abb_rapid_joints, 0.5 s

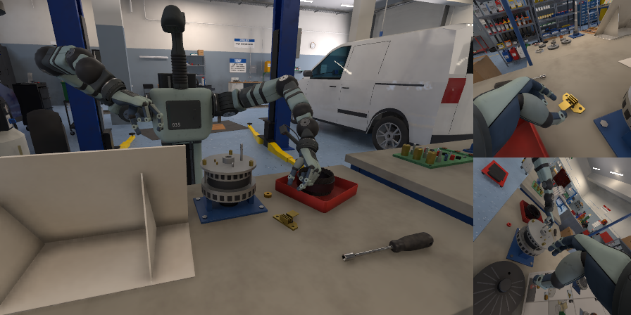R joints 150 48 43 107 21 -36 -72, 486 -135 241, 10 20 -98, 40 89 22, 53, tips 13 7 104, 20 72 105, 6 72 106, -8 34 55. L joints 120 45 39 81 12 -14 -20, 648 249 87, 8 -58 -81, -99 -14 0, 15, tips 13 -19 104, 13 -59 104, 5 -36 61, -9 -34 55. Torso joints 621. Base. Camera 1185 -105 384, -90 29 -33, 31 95 1
T_ROB_R: MoveAbsJ [149.9,48.2,42.9,106.7,21.0,-36.1,-72.4], vmax, fine, tool0;
T_ROB_R: g_MoveTo 53.1;
T_ROB_R: Set_thumb [12.8,6.6,104.3];
T_ROB_R: Set_index [19.9,72.3,105.4];
T_ROB_R: Set_middle [5.5,72.3,105.6];
T_ROB_R: Set_ring [-8.3,33.9,55.2];
T_ROB_L: MoveAbsJ [119.7,45.5,38.5,81.1,12.3,-14.1,-19.5], vmax, fine, tool0;
T_ROB_L: g_MoveTo 15.4;
T_ROB_L: Set_thumb [13.3,-19.5,103.9];
T_ROB_L: Set_index [13.3,-58.6,104.3];
T_ROB_L: Set_middle [5.0,-36.3,61.4];
T_ROB_L: Set_ring [-8.6,-33.9,54.9];
Set_torso [621.1];
Set_base [0.0,0.0,0.0];

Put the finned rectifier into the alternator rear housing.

T_ROB_R: MoveAbsJ [150.0,48.3,42.9,106.8,21.0,-36.1,-72.4], vmax, fine, tool0;
T_ROB_R: g_MoveTo 53.5;
T_ROB_R: Set_thumb [12.8,6.8,104.3];
T_ROB_R: Set_index [19.9,72.7,105.4];
T_ROB_R: Set_middle [5.1,72.4,105.1];
T_ROB_R: Set_ring [-8.8,33.6,54.5];
T_ROB_L: MoveAbsJ [105.6,42.5,44.3,72.0,1.9,-10.6,-12.5], vmax, fine, tool0;
T_ROB_L: g_MoveTo 20.5;
T_ROB_L: Set_thumb [12.4,-16.2,104.7];
T_ROB_L: Set_index [12.3,-62.1,105.3];
T_ROB_L: Set_ring [-8.5,-33.9,54.9];
Set_base [0.1,0.2,0.0];
